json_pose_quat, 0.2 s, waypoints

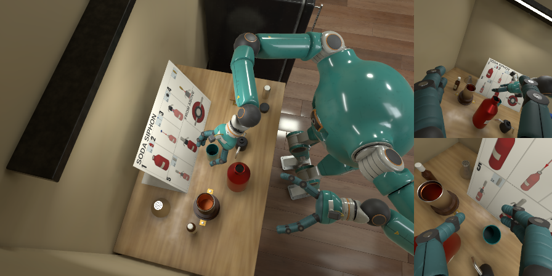R 606 86 1004, 62 14 -78, 34 -94 10, 65, tips 0 -41 145, 12 41 147, -12 40 147. L 421 329 1175, 96 -28 -7, -23 -90 38, 126, tips 0 75 145, 12 -74 147, -12 -74 147. Base. Camera 616 454 2028, -2 -38 -92, -99 15 -5
{"right": {"position": [0.606, 0.086, 1.004], "rotation": [0.010, -0.925, -0.180, -0.334], "gripper": 0.065, "thumb": [0.000, -0.041, 0.145], "index": [0.012, 0.041, 0.147], "middle": [-0.012, 0.040, 0.147]}, "left": {"position": [0.421, 0.329, 1.175], "rotation": [0.224, 0.730, 0.041, 0.644], "gripper": 0.126, "thumb": [0.000, 0.075, 0.145], "index": [0.012, -0.074, 0.147], "middle": [-0.012, -0.074, 0.147]}, "base": [0.000, 0.000, 0.000]}

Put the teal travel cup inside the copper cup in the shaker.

{"right": {"position": [0.584, 0.055, 0.982], "rotation": [-0.014, -0.938, -0.118, -0.326], "middle": [-0.012, 0.041, 0.147]}, "left": {"position": [0.422, 0.329, 1.175]}}
